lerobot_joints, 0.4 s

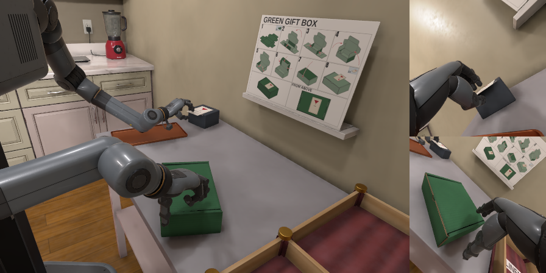R joints 9 47 -33 115 46 -44 -4, 529 -137 115, 14 14 -98, 68 70 19, 96, tips 17 -10 123, 29 102 125, 6 104 124, -13 40 66. L joints -11 38 -16 73 -80 -56 134, 506 542 82, 56 60 -57, -39 -42 -82, 24, tips 17 -27 124, 25 -67 124, 6 -67 125, -13 -40 67. Torso joints 759. Base. Camera 559 -601 529, 2 89 -45, 100 0 4
{"right_j1.pos": 8.8, "right_j2.pos": 47.0, "right_j3.pos": -33.4, "right_j4.pos": 114.8, "right_j5.pos": 46.2, "right_j6.pos": -43.6, "right_j7.pos": -4.0, "right_grip.pos": 100, "right_thumb_x.pos": 16.6, "right_thumb_y.pos": -9.8, "right_thumb_z.pos": 122.8, "right_index_x.pos": 28.6, "right_index_y.pos": 101.9, "right_index_z.pos": 124.9, "right_middle_x.pos": 5.6, "right_middle_y.pos": 103.7, "right_middle_z.pos": 124.4, "right_ring_x.pos": -13.1, "right_ring_y.pos": 40.4, "right_ring_z.pos": 66.3, "left_j1.pos": -10.7, "left_j2.pos": 38.4, "left_j3.pos": -16.0, "left_j4.pos": 72.8, "left_j5.pos": -80.1, "left_j6.pos": -55.7, "left_j7.pos": 133.9, "left_grip.pos": 25, "left_thumb_x.pos": 16.9, "left_thumb_y.pos": -26.6, "left_thumb_z.pos": 123.8, "left_index_x.pos": 25.3, "left_index_y.pos": -66.9, "left_index_z.pos": 124.3, "left_middle_x.pos": 5.6, "left_middle_y.pos": -66.7, "left_middle_z.pos": 124.7, "left_ring_x.pos": -13.1, "left_ring_y.pos": -39.9, "left_ring_z.pos": 66.5, "t1.pos": 759.2, "forward.pos": 0.0, "left.pos": 0.0, "turn_left.pos": 0.0}

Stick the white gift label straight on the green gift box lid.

{"right_j1.pos": 8.7, "right_j2.pos": 47.1, "right_j3.pos": -33.3, "right_j4.pos": 114.8, "right_j5.pos": 46.4, "right_j6.pos": -43.5, "right_j7.pos": -4.2, "right_grip.pos": 99, "right_thumb_x.pos": 16.5, "right_thumb_y.pos": -10.0, "right_thumb_z.pos": 123.2, "right_index_x.pos": 29.0, "right_index_y.pos": 103.6, "right_index_z.pos": 124.8, "right_middle_x.pos": 5.6, "right_middle_y.pos": 103.9, "right_middle_z.pos": 124.4, "right_ring_x.pos": -13.2, "right_ring_y.pos": 40.4, "right_ring_z.pos": 65.5, "left_j1.pos": -6.5, "left_j2.pos": 38.9, "left_j3.pos": -16.6, "left_j4.pos": 66.3, "left_j5.pos": -81.6, "left_j6.pos": -54.6, "left_j7.pos": 138.0, "left_grip.pos": 24, "left_thumb_x.pos": 16.9, "left_thumb_y.pos": -26.7, "left_thumb_z.pos": 123.8, "left_index_x.pos": 25.4, "left_index_y.pos": -66.3, "left_index_z.pos": 124.8, "left_middle_x.pos": 5.6, "left_middle_y.pos": -66.7, "left_middle_z.pos": 124.8, "left_ring_x.pos": -13.2, "left_ring_y.pos": -40.4, "left_ring_z.pos": 65.9, "t1.pos": 759.2, "forward.pos": 0.0, "left.pos": 0.0, "turn_left.pos": 0.0}
